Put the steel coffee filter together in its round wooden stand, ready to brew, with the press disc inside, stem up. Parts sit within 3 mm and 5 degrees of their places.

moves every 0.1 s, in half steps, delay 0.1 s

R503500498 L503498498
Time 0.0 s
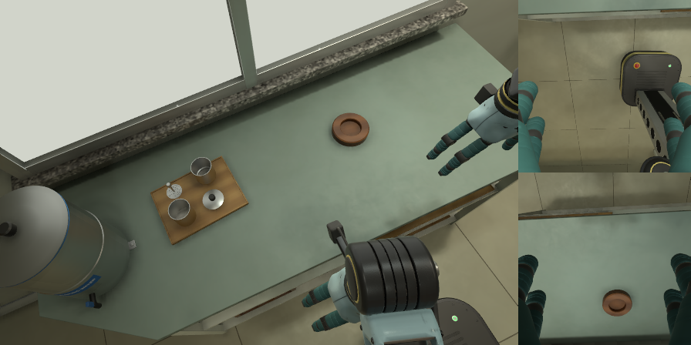C563 R583639328500600500407500463112t519434631i519566631m481566631r481434631e645614295 L522637264500600500593500537112t519566631i519434631m481434631r481566631e535608193

R503496498e497498499 L503494498
R503484498e497486499 L503482498e498484501
R503466498e498470501 L502466499e498468501
R503448498e495458499 L503448498e499452503
R503434498e486454497 L504432500e503440505
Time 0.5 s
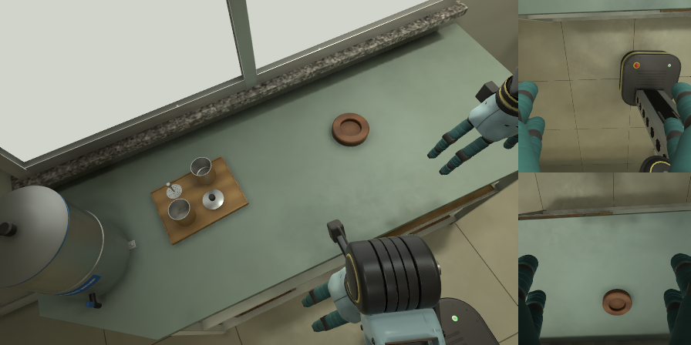C563 R583637328500600500407500463112t519434631i519566631m481566631r481434631e645613295 L522635264500600500593500537112t519566631i519434631m481434631r481566631e535606193

R503430498e485452495 L504430500e503438505
R504432500e486450497 L502432499e500438504
R504438500e495446499 L502438499e499440503
R503440498e497444499 L502440499e498440501
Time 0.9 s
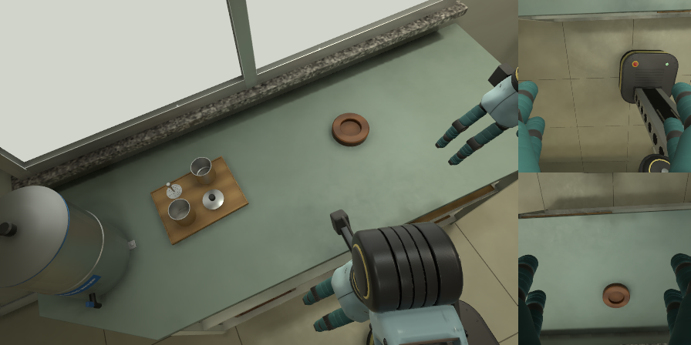C563 R583626328500600500407500463112t519434631i519566631m481566631r481434631e643605295 L522625264500600500593500537112t519566631i519434631m481434631r481566631e535597194

R503440498e497442499 L503438498e499440503
R503440498e497442499 L503438498e498440501
R503442498e503440501 L503442498e498440501
R503454498e513434506 L503452498e496444498
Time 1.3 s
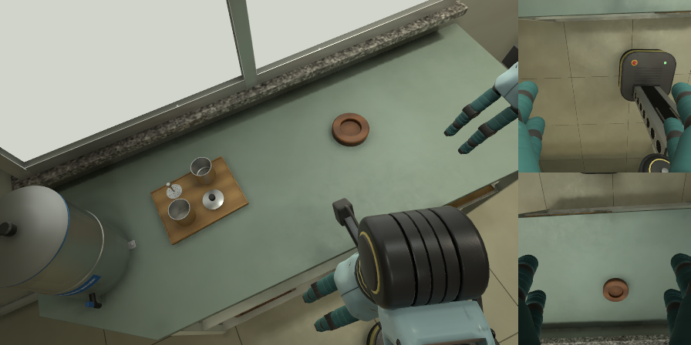C563 R583617328500600500407500463112t519434631i519566631m481566631r481434631e643596295 L522616264500600500593500537112t519566631i519434631m481434631r481566631e535587194

R503470498e513450506
Re509472504 L504484500
hold
hold
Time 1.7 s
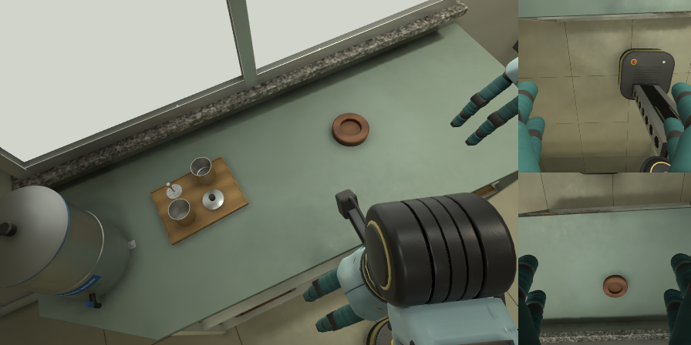C563 R583612328500600500407500463112t519434631i519566631m481566631r481434631e645587295 L522610264500600500593500537112t519566631i519434631m481434631r481566631e535580193

L502496499
hold
hold
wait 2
Re500510512
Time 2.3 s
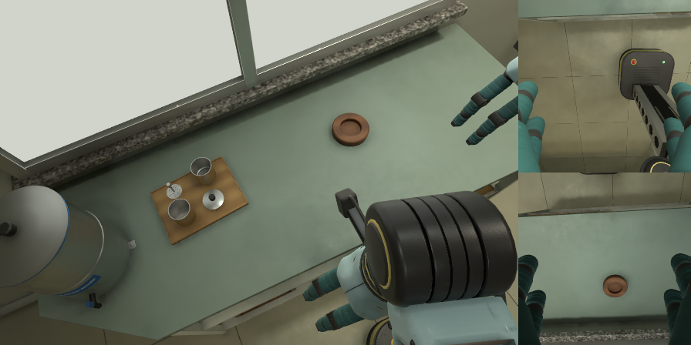C563 R583611328500600500407500463112t519434631i519566631m481566631r481434631e645587295 L522610264500600500593500537112t519566631i519434631m481434631r481566631e535580193

Re500516519
hold
Re498520520
hold
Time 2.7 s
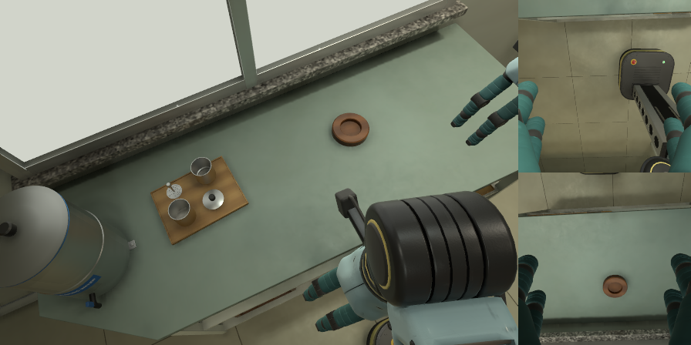C563 R583611328500600500407500463112t519434631i519566631m481566631r481434631e645588297 L522610264500600500593500537112t519566631i519434631m481434631r481566631e535580193

hold
hold
hold
hold
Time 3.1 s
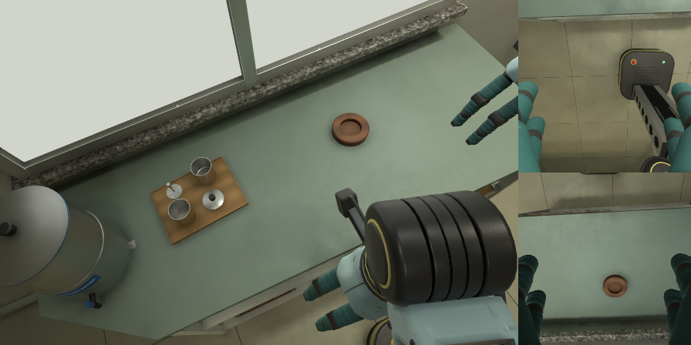C563 R583611328500600500407500463112t519434631i519566631m481566631r481434631e646590299 L522610264500600500593500537112t519566631i519434631m481434631r481566631e535580193

hold
B501502497
B502509488
B504520474
B507530460
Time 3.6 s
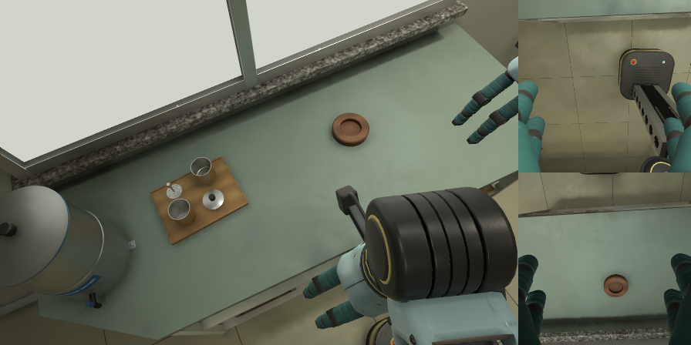C563 R584611329500600500407500464112t519434631i519566631m481566631r481434631e645590299 L522610266500600500593500536112t519566631i519434631m481434631r481566631e533580194

B511539448
B513546438
B514552430
B516555425
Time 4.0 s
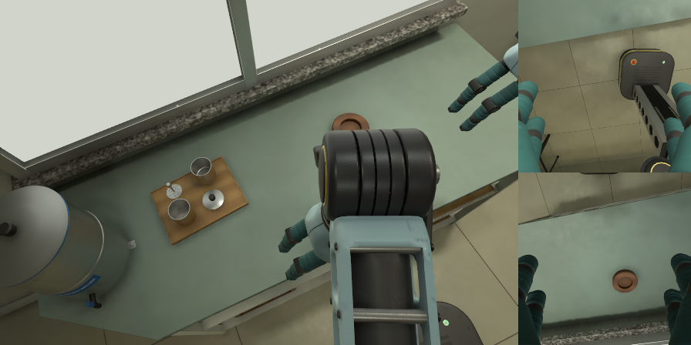C563 R583611334500600500402500478112t519434631i519566631m481566631r481434631e640590295 L513610280500600500598500522112t519566631i519434631m481434631r481566631e514580208

B517557423
B516557424
B515554427
R505498497 B514549433
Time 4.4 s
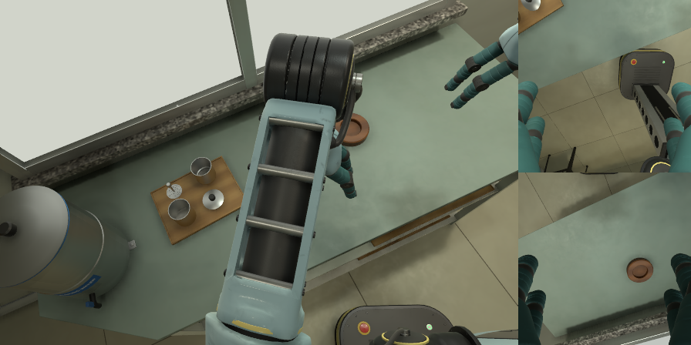C563 R584611341500600500400500500112t519434631i519566631m481566631r481434631e631590291 L504610304500600500600500500112t519566631i519434631m481434631r481566631e489580234

B512543442
B509535453
B507526465
B504516479
